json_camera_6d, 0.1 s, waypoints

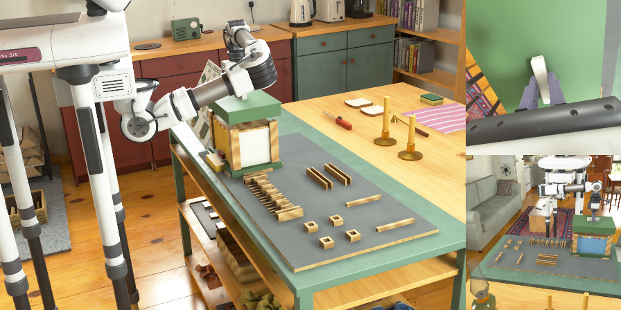R 27 -219 1890, 7 92 39, 94 -19 28, 17. Base. Camera 807, -7 -92 -39
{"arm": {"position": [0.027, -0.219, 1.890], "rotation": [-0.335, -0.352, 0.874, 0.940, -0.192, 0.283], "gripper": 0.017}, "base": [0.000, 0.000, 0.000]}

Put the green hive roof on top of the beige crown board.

{"arm": {"position": [0.026, -0.214, 1.892], "rotation": [-0.336, -0.353, 0.873, 0.940, -0.189, 0.286], "gripper": 0.008}, "base": [0.000, 0.000, 0.000]}
